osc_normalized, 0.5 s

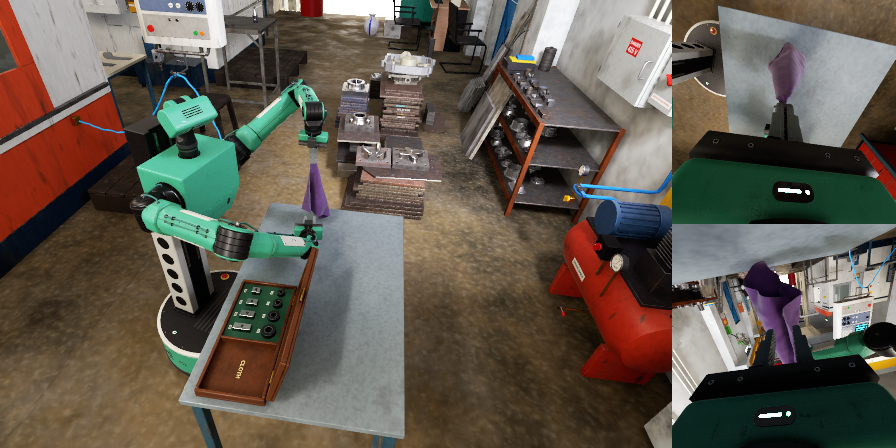R 481 158 907, -38 92 -12, -92 -38 0, 26. L 445 270 1124, 0 0 -100, 97 26 0, 2. Base. Camera 1045 -1007 1899, -28 74 -62, 92 38 4

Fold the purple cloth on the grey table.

[-0.113, 0.289, -0.027, -0.003, 0.003, 0.099, 0.54, -0.001, 0.000, 0.000, 0.000, 0.000, 0.000, 1.00, 0.000, 0.000, 0.000]
